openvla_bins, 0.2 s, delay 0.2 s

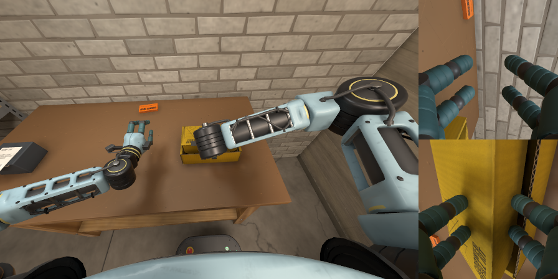R -6 14 543, -4 4 100, 6 100 -4, 40, tips 19 -27 130, 19 30 130, -19 30 131, -19 -27 130. L -257 -45 555, -6 -63 77, -1 -78 -63, 30, tips 19 23 131, 19 -23 131, -19 -23 131, -19 23 131. Base. Head -3 51. Camera 1409, 0 -63 -78

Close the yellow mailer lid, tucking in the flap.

128 130 127 93 130 126 102 128 125 128 128 131 128 128 129 128 128 126 127 128 128 128 128 128 128 67 128 128 128 128 128 128 128 128 128 128 128 128 128 128 128 128 128
